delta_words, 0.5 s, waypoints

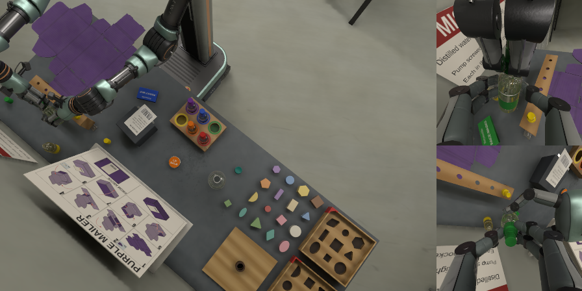R -618 1039 321, 25 91 -34, 91 -34 -23, 12, tips 0 -15 145, 12 16 145, -12 11 145. L -599 1081 305, -84 54 0, 19 30 93, 30, tips 0 24 145, 12 -23 145, -12 -23 146. Base. Camera 1303, 0 99 17, 100 0 0

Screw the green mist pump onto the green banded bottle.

R down 1 away 3 tipaway 16 cw 57 tipright 21 close 12t500527486i500478491m500479488 L up 1 tipaway 0 close 15t500469486i500522492m500523492 B500500500
